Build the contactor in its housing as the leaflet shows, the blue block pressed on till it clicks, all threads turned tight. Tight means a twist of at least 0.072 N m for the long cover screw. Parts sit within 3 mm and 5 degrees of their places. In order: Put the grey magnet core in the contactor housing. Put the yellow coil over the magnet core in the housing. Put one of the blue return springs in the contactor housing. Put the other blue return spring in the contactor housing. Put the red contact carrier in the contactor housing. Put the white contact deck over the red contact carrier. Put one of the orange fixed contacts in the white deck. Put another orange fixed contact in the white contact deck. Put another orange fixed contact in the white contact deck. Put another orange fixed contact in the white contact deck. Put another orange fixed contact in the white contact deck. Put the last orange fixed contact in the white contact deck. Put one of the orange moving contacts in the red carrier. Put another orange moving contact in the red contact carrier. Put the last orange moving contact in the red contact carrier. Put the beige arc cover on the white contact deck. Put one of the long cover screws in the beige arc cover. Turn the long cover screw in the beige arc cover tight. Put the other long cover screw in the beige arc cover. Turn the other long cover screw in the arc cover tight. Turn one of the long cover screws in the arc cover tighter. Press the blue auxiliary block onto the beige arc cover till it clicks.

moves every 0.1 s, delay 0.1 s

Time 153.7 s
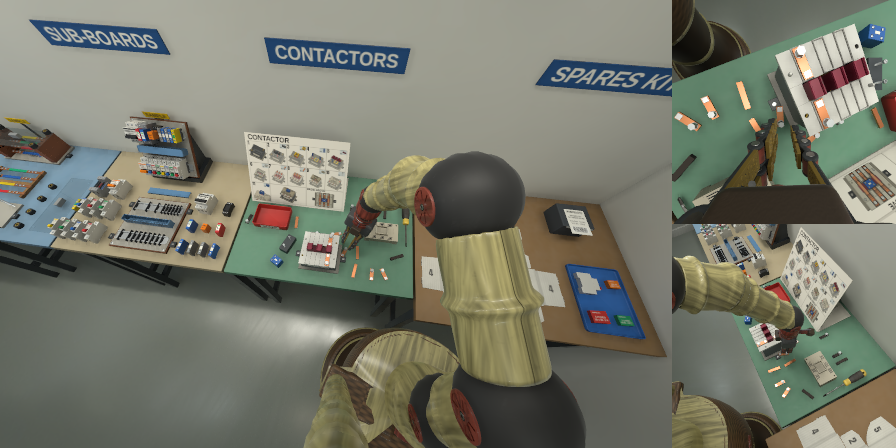C562 R515707347478597496415483550022e541554289

R501514499
R501506498
hold
hold
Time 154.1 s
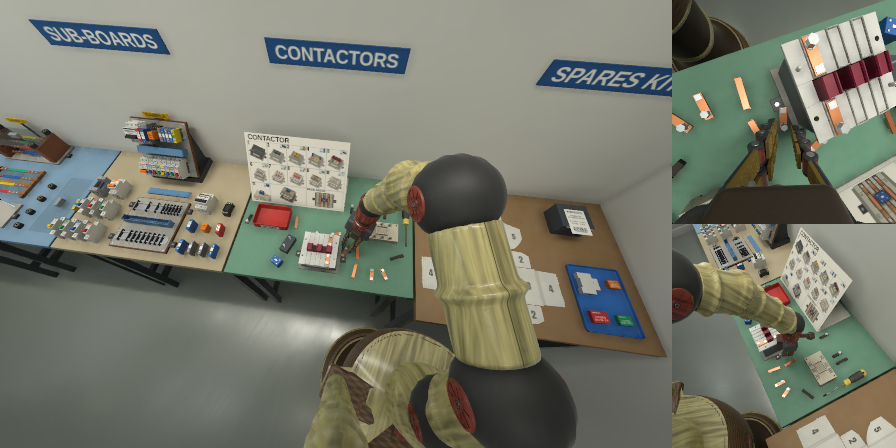C562 R515714346478597495414483547022e541559293

hold
R500498499
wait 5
R499501499500500499500
R498504500499500498500
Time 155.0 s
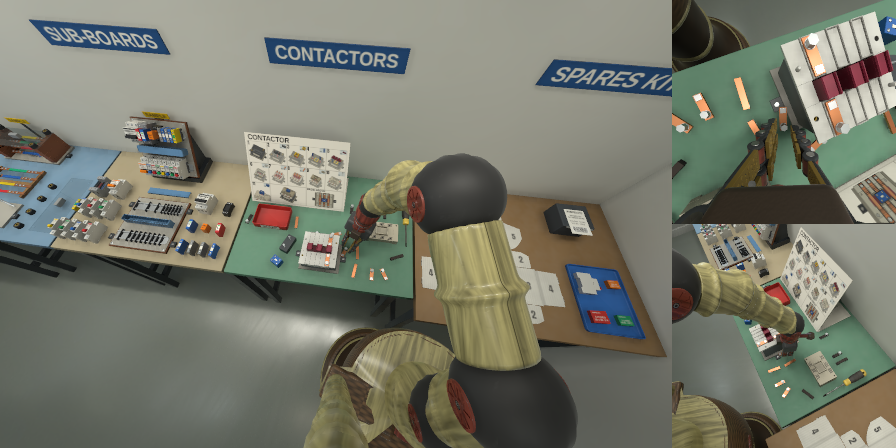C562 R515714346478597496414482548022e541559293

R497508500498500498500
R497510500497501498500
R498511499498501498500
R499510499499500499500
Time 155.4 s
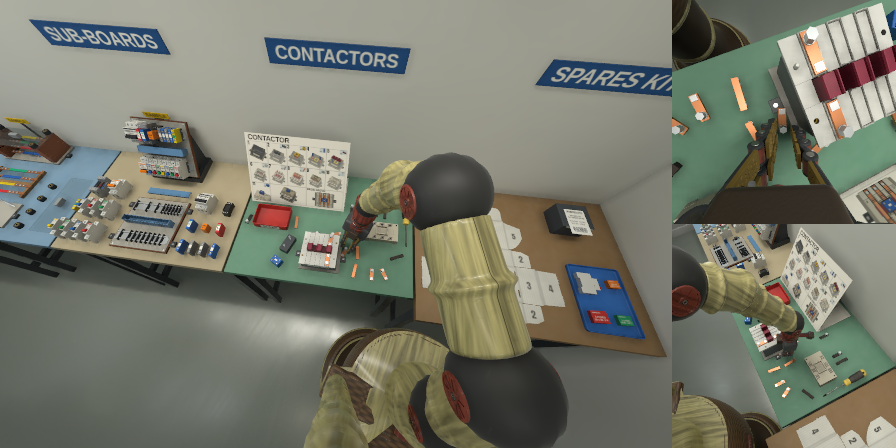C562 R514717347480598494413485548022e539562296

R500508498
R501505498500500500487
hold
hold
